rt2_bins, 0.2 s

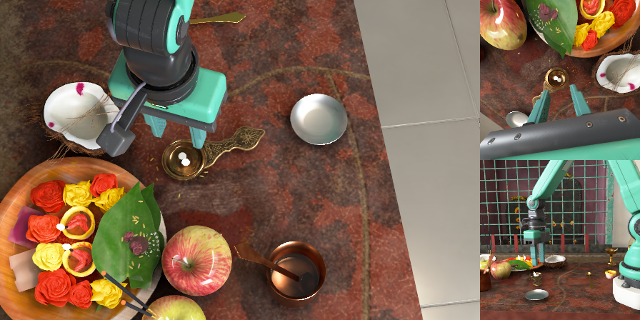R 350 135 69, 0 0 -100, 36 -93 0, 39. Camera 552 405 748, -29 -26 -92, -63 78 -2

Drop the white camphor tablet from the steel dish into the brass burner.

0 118 124 149 128 128 128 165
